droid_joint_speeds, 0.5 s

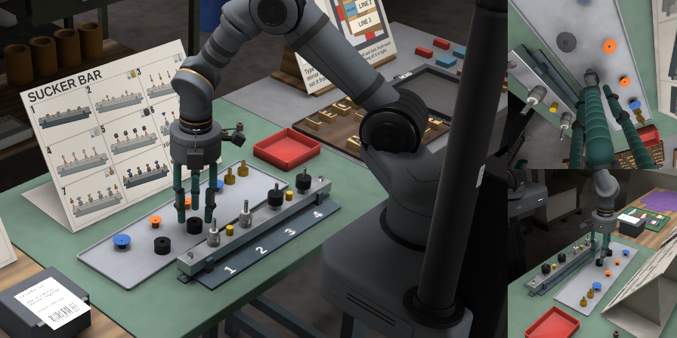R joints 30 -53 43 105 -9 37 -92, 539 65 49, -1 0 -100, 96 26 -1, 46. Torso joints 822. Camera -469 1064 1046, 55 -64 -53, -74 -67 5

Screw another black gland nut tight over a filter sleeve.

[-0.01, 0.00, 0.01, 0.00, -0.03, -0.01, 0.03, 0.64, 0.000]
